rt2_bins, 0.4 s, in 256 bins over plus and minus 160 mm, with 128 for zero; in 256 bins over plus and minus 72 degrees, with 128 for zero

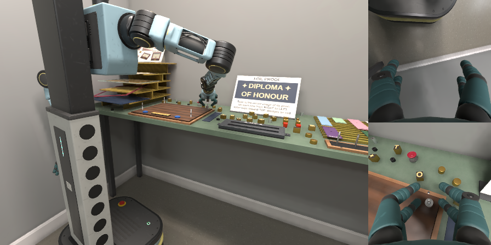R 613 -171 858, 66 38 -65, 50 -87 0, 34, tips 18 -25 131, 19 25 131, -19 26 131, -19 -26 131. L -41 358 480, -19 0 -98, -98 0 19, 112, tips 19 66 131, 19 -66 131, -19 -66 131, -19 66 131. Base. Camera -405 -775 1074, 76 59 -29, 62 -79 2

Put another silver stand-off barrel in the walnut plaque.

0 128 128 161 128 128 128 176 128 128 128 128 128 128 128 128 128 128 128 128 128 128 128 128 128 128 0 128 128 128 128 128 128 128 128 128 128 128 128 128 128 128
